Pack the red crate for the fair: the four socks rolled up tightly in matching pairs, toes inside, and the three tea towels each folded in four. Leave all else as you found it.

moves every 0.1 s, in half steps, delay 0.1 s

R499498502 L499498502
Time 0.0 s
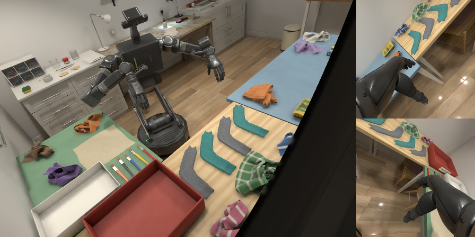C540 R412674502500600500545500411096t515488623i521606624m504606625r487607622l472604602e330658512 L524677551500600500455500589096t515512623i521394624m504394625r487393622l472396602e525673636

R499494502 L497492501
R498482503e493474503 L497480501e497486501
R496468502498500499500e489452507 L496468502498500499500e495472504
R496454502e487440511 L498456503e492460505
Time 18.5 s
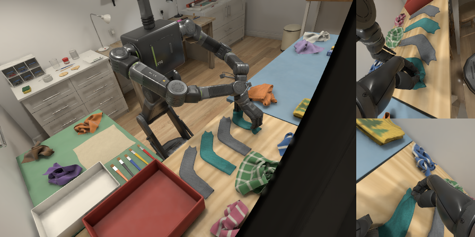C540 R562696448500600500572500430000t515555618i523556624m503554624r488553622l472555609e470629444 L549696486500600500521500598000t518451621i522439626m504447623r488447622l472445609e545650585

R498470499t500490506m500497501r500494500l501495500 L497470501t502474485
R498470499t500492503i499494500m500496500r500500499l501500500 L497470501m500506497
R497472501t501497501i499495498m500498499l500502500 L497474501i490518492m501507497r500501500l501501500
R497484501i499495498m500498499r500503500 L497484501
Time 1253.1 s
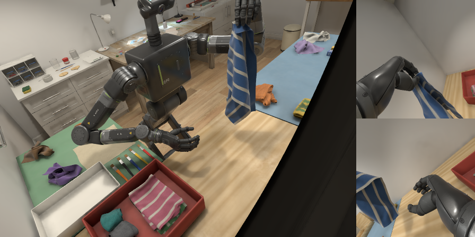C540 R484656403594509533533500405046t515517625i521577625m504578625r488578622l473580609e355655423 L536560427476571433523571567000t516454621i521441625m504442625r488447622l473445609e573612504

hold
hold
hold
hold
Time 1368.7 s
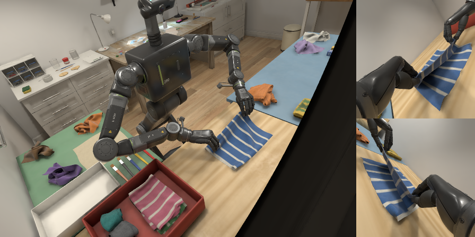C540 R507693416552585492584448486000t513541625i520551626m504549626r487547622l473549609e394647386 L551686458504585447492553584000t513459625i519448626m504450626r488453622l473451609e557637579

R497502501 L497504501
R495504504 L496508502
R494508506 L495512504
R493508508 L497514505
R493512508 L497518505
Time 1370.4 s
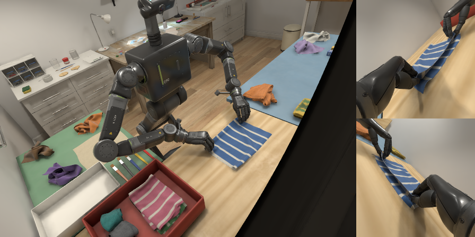C540 R502701423552585492584448486000t513541625i520551626m504549626r487547622l473549609e391652390 L548701463504585447492553584000t513459625i519448626m504450626r488453622l473451609e548648582

hold
L501500498
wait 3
R503498499t504519492i500488495m501495497r500502500l500502500 L501498498t504480492i501514494m501506496r500499500l500498501
R505496499t503508496i501497498m500502498r500507500l499507500 L500496496t503492496i502505498m500499498r500493500l498494501
R505494499t502496499i501508500m500509499r500512500l499512500 L500492493t502504499i502494500m500491499r500490500l499490501
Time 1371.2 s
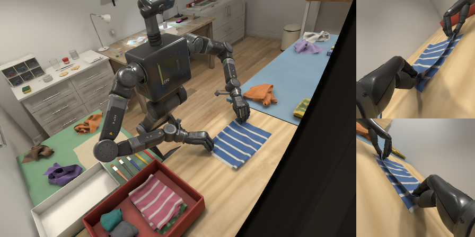C540 R502701423552585492584448486000t513541625i520551626m504549626r487547622l473549609e391653390 L548701463504585447492553584000t513459625i519448626m504450626r488453622l473451609e547648582

R505492499t501499500i501502500m500503500r500505500l500505500 L500492493t501501500i500499499m500498499r500495500l499495500
R503490499t501493501i500507500m500507501r500507500l500506500 L498492496t501507500i499493499m500493500r500493500l500494500
R500492500t501495501i500504500m500503501r500503500 L498492499t500505501i500496500m500497500r500497500l501496499
R493492503t500491500i500509500m500509500r500509500l500509500 L495492504t500509500i500491500m500492500r500491500l501493499
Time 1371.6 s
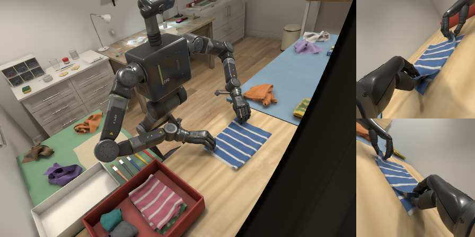C540 R503700423552585492584448486002t515539624i521555626m504555625r487556622l472557609e392652389 L547700462504585447492553584001t515461624i521446625m504445625r488445622l472443610e548648581

R488492509t500499500i500501500m500501500r500501500l500502500 L493492512t500503500i500498500m500498500r500497500l501496500
R479494511t500495500i500505500m500505500r500505500l500506500 L490492520t500506500i500494500m500493500r500493500l500493500
R474494512t500498500i500501500m500501500r500501500l500502500 L489494526t500502500i500498500m500498500r500498500l500497500
R471492513499500502500t500492500i500508500m500507500r500508500l501508500e484490500 L485492528t500507500i500492500m500492500r500493500l500492500
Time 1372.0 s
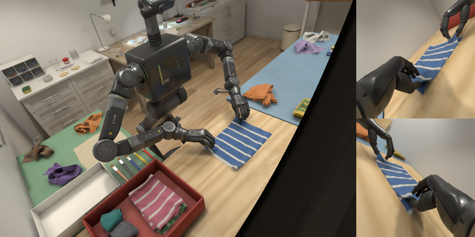C540 R500698425552585492584448486013t515533625i521561626m504561626r487561622l472563609e390652390 L546698464504585447492553584014t515468624i521439625m504439625r487438622l473436609e547646584

R471488513500500504500t500499500i500501500m500501500r500501500l501501500 L487488529504500500500t500502500i500498500m500498500r500498500l500498500
R475478511501500510500t500494500i500505500m500506500r500506500l500505500 L490478524512500500500t500507500i500493500m500493500r500493500l500493500e528442508
R481468508504500516500t500499500i500501500m500501500r500501500l500501500 L494468517518500501500t500502500i500498500m500498500r500498500l500498500e551422493
R490456501505500522500t500493500i500507500m500507500r500507500l500507500 L498456508522500502500t500508500i500493500m500493500r500493500l500493500e558416481
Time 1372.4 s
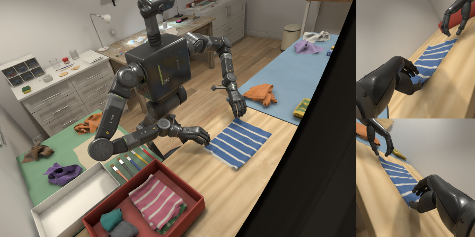C540 R494696428549587492586450486023t515528625i521566626m504566626r487566622l473568610e386649389 L543696471504587450492550586025t515473624i521433625m504433625r487433622l473431609e547639588

R496454500503500525500t500492500i500508500m500508500r500508500l500508500 L498452503524500503500t500507500i500494500m500494500r500494500l500494500e549426476
R499468502501500517500 L499466502518500501500e527456486
L499488502
hold
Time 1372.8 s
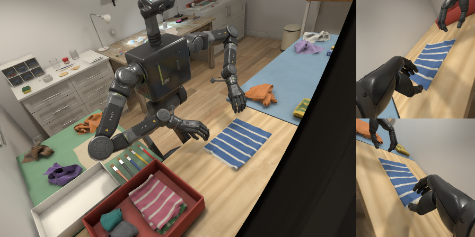C540 R492688428535593494592464485039t515520625i521574626m504574626r487575622l472577610e391643384 L543688473503593464491536593040t515481624i521426625m504425625r487425622l473423609e557625584

hold
R511496490501496503500t500498500i500501500m500501500r500501500l500501500 L500500496500506500500t500502500i500497500m500498500r500498500l500497500
R523494481500490504500i500502500 L498500492503512499500r500497500
R537492473500484507500t500495500i500505500m500505500r500505500l500505500 L498498487504518500500t500505500i500495500m500495500r500495500l500495500
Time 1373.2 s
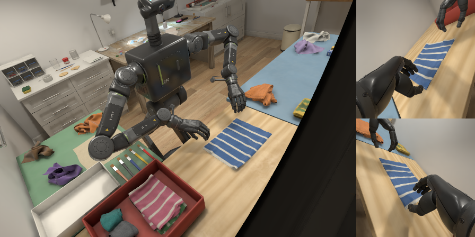C540 R492687428534594494593465486042t515518625i521575626m504576626r487576622l472578610e392642384 L542688473503593464493536593042t515482624i521425625m504424625r487424622l473422609e557625584

R546492470500480507500 L496498484504522500500
R556490466500478507500 L494498480505524499500
R557490467499476509500 L489500479505526499500
R559492468499476509500e562444474 L487498476505528499500
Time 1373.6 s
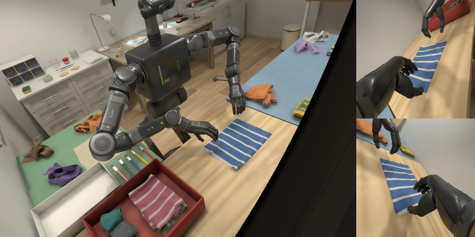C540 R502686422530595499595470499051t515514625i521580626m504580626r487581622l472583610e399635379 L541688470498595468507532594051t514486624i521420625m504420625r487419622l473417609e560625580

R559494472499476509500e567440477 L485498475505530499500
R558496474499476509500e570440484 L483500474507528500500
R558496477500476512500e577434488 L482500473507528500500
R556498480500476512500e585426495 L480500472505528499500
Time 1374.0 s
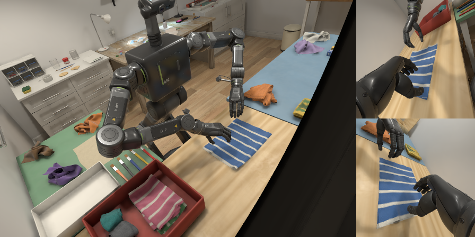C540 R514685416523597503596477517052t515513625i521580626m504581626r487581622l472583610e413623374 L538688465493596473527528592052t514487624i521420625m504419625r487419622l473417609e564628573

R554498484499476509500 L479498469505528499500
R554498484498476508500e586436512 L477500468508526495500
R558502486495478509500e579474517 L474500466511524493500
R562508490494476510500e570520519 L470506461512522491500
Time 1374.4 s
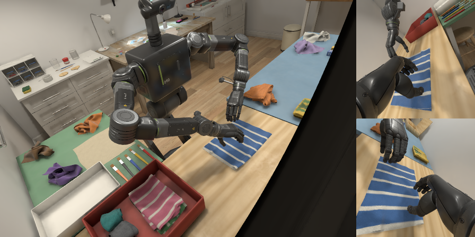C540 R526685412515599505593484534052t515513625i521580626m504581626r487581622l472583610e432608375 L534688459490597480545523586052t514487624i521420625m504419625r487419622l473417609e567634563

R566516495494474510500e570548523 L464510455513522489500
R567524498494472510500e573556530 L462514451513524489500
R563526503494472510500 L462516454513524489500
R550530507494472510500 L467520462513522489500
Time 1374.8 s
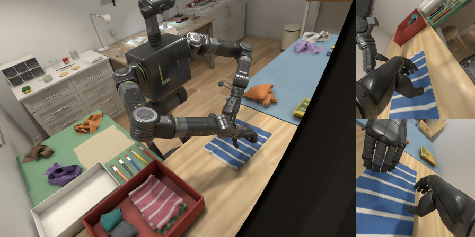C540 R540689411506600503586493551052t515513625i521580626m504581626r487581622l472583610e447615380 L527691450494599491561511579052t514487624i521420625m504419625r487419622l473417609e570641545

R534534509495476509500 L473524472512520491500
R518540509495484504500 L481530481509512493500
R509544508497494501500 L488538488
R504540505 L494538494
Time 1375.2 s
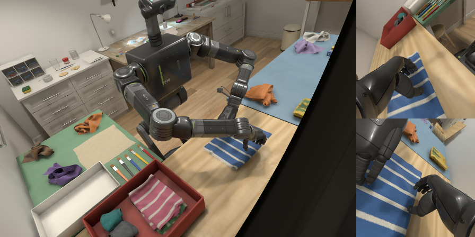C540 R549696413499600500576500565052t515513625i521580626m504581626r487581622l472583610e459624388 L522697444499600500572500570052t514487624i521420625m504419625r487419622l473417609e569645530

R501532503t500502500i500499500m500498500r500499500 L496530500498500499500t501498500i500501500m500501500r500501500l500501500
R500520500t501505500i500498500m500499500r500494500l500495500 L497518501t501495500i500502500r500502500l500503500
R497510498501500498500t501511499i500496500m500498500l500494500 L497508501497500501500t500498500i500501500
R495510497501500498500t502519497i500492499m500496499r500495500 L500508500498500503500i500501500m500501500r500505500l500505500
